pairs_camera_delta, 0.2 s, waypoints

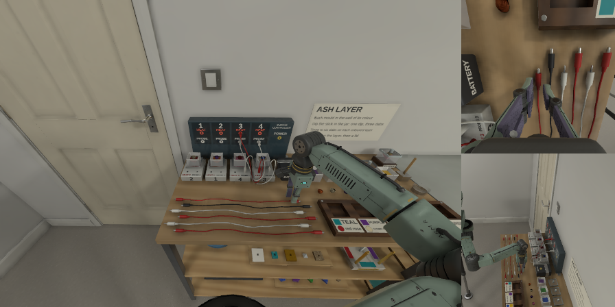R 246 169 629, 4 81 59, -4 59 -81, 18. Base. Camera 1343, 0 -81 -59

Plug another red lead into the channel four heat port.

position x=-1 y=+11 z=+8 rotation rx=+0.0 ry=+0.0 rz=+0.0 | base forward=+0 left=+0 turn_left=+0.0
